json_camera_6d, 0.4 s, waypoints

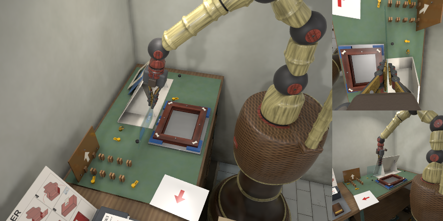R -62 -35 1221, -12 70 70, -96 -28 11, 2. Base. Camera 1035, -3 -72 -69
{"arm": {"position": [-0.062, -0.035, 1.221], "rotation": [-0.268, 0.655, -0.706, -0.955, -0.275, 0.107], "gripper": 0.002}, "base": [0.000, 0.000, 0.000]}

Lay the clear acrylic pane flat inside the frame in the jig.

{"arm": {"position": [0.071, -0.096, 1.277], "rotation": [-0.260, 0.647, -0.717, -0.915, -0.402, -0.031], "gripper": 0.000}, "base": [0.000, 0.000, 0.000]}
